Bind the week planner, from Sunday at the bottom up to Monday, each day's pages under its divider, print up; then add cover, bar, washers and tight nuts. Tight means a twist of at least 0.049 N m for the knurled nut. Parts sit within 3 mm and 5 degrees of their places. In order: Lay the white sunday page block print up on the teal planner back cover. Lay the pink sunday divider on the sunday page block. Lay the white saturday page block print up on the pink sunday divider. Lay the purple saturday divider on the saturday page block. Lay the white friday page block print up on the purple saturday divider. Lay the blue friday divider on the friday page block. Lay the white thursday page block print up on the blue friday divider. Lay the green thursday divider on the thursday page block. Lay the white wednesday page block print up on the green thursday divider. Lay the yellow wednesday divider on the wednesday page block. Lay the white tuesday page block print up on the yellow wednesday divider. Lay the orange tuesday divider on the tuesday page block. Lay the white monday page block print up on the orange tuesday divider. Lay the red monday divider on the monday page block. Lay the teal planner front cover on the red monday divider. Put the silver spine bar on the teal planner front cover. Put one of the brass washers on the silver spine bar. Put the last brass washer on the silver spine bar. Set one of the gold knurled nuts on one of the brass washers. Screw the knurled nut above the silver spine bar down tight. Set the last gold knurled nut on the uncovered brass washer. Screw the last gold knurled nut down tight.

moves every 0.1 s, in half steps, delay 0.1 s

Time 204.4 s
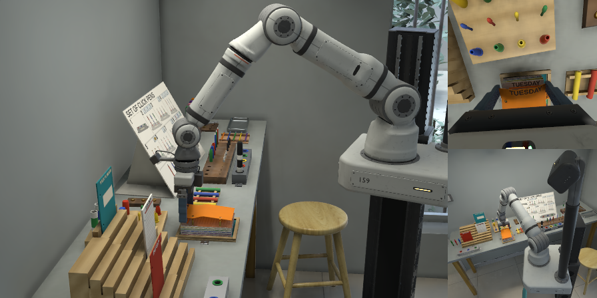C519 R476677628497600499512501599094e538548639

R498504500500498508500
R500506502501502506500
R502504500501504504500
R502504500
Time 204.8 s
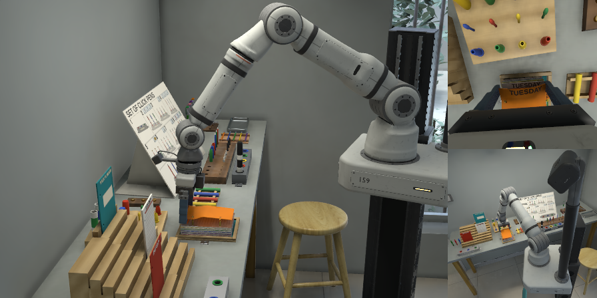C519 R475678628493600500511501599094e539548639

R500504500
R498504500500498500500
hold
R500500500500498500500
